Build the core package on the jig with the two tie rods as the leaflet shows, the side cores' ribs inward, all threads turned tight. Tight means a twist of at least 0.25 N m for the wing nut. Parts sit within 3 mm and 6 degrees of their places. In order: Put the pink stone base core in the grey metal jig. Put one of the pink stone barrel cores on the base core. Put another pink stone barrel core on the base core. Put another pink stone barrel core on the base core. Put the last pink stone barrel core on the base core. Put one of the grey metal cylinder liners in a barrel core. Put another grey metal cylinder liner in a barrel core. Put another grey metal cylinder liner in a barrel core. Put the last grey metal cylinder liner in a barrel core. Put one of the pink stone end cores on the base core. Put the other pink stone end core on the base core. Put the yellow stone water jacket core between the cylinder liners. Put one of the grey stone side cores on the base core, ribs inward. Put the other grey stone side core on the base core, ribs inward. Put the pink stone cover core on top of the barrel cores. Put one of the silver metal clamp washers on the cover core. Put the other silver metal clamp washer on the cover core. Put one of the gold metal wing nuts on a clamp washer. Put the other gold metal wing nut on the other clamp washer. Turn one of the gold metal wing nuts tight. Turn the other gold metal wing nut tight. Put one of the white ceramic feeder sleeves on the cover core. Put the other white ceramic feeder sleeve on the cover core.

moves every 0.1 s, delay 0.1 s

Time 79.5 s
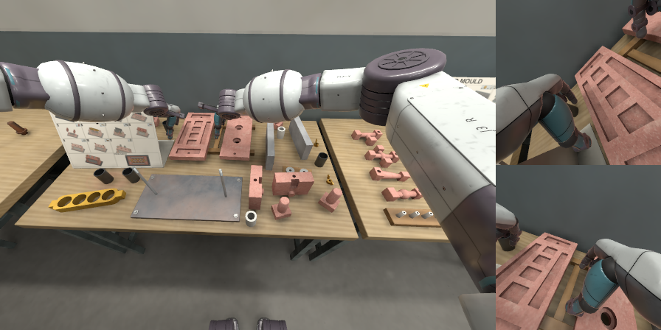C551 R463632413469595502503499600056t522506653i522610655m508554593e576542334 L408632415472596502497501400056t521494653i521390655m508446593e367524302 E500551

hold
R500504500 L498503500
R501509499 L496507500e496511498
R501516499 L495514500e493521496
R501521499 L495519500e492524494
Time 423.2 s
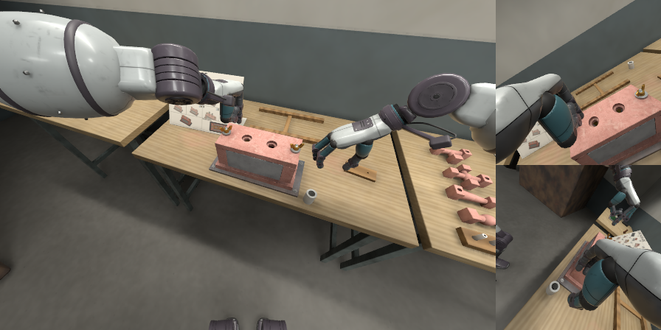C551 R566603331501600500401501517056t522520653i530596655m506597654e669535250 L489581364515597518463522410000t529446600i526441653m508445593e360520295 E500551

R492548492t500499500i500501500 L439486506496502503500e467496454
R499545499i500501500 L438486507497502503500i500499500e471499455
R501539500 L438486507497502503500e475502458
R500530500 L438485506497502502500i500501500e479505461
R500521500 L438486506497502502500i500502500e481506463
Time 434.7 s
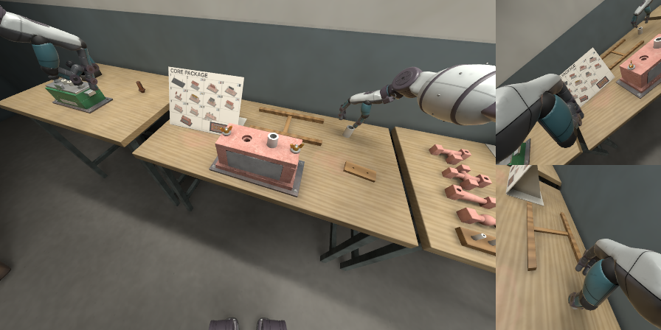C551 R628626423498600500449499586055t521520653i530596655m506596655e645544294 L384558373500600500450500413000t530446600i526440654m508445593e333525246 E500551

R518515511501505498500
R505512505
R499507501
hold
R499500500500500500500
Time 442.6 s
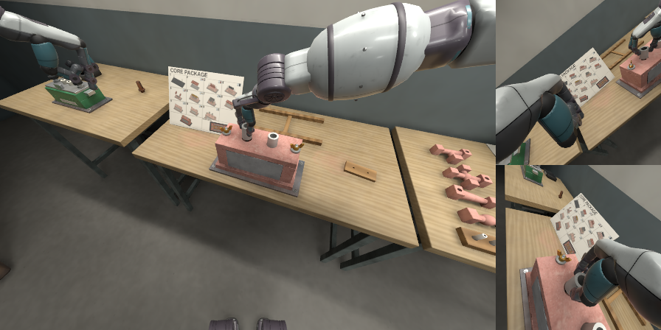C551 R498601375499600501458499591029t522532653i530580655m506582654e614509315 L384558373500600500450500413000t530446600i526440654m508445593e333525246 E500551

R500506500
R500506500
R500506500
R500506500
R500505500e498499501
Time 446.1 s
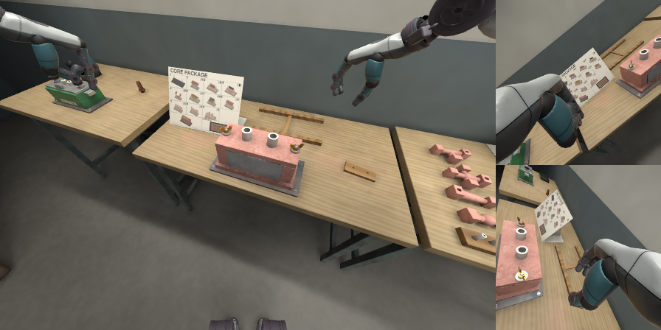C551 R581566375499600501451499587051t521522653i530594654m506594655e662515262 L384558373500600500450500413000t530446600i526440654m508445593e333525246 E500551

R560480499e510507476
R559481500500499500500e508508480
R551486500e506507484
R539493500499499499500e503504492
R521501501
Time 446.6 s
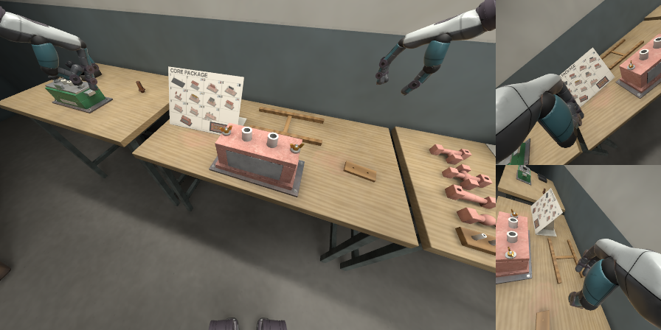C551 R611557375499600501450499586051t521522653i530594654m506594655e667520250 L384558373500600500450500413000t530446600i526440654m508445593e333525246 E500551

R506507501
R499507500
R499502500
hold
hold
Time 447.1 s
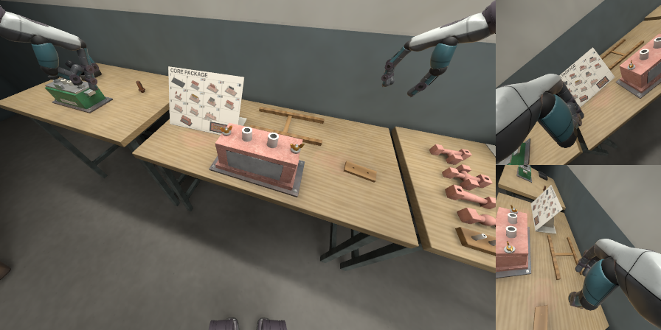C551 R614559375500600500449500586051t521522653i530594654m506594655e668521249 L384558373500600500450500413000t530446600i526440654m508445593e333525246 E500551

hold
hold
hold
hold
hold
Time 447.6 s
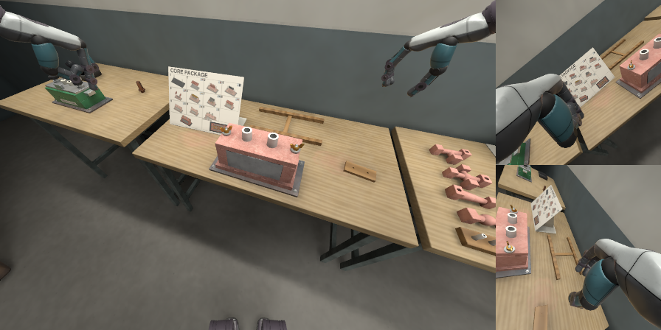C551 R614559375500600500449500586051t521522653i530594654m506594655e668521249 L384558373500600500450500413000t530446600i526440654m508445593e333525246 E500551

hold
hold
hold
hold
hold
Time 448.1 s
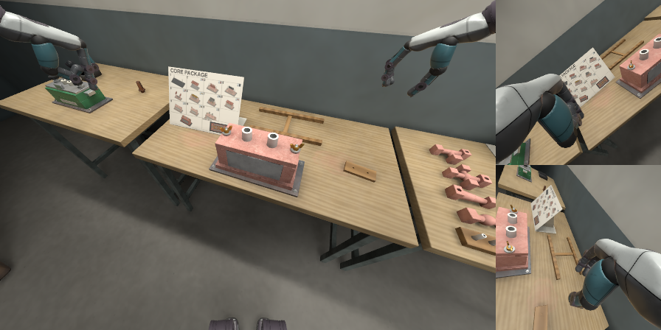C551 R614559375500600500449500586051t521522653i530594654m506594655e668521249 L384558373500600500450500413000t530446600i526440654m508445593e333525246 E500551

done
